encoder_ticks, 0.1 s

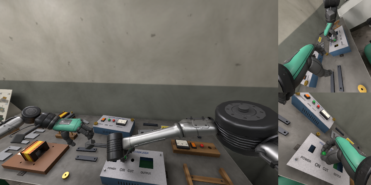R joints 99 2 -108 100 -123 79 -74, 412 122 84, -4 -1 -100, 100 0 -4, 11, tips 14 35 124, 23 60 125, 6 63 125, -10 43 56, -22 42 51. L joints 0 72 9 103 118 -73 -64, 418 327 160, 9 -22 -97, -32 92 -24, 66, tips 15 -6 125, 24 -87 125, 6 -87 125, -10 -40 66, -21 -39 59. Torso joints 299. Base. Camera 126 11 542, 92 11 -38, 12 -99 -1
3176,2071,818,3184,650,2948,1202,11,14,35,124,23,60,125,6,63,125,-10,43,56,-22,42,51,2053,2870,2147,3223,3395,1218,1317,66,15,-6,125,24,-87,125,6,-87,125,-10,-40,66,-21,-39,59,299,0,0,2048

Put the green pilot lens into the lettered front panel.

3172,2069,815,3180,647,2945,1203,0,15,50,119,22,54,123,5,56,122,-10,43,56,-21,41,52,2053,2870,2147,3223,3395,1218,1317,66,15,-6,125,24,-87,125,6,-88,125,-10,-40,66,-21,-39,59,299,0,0,2048
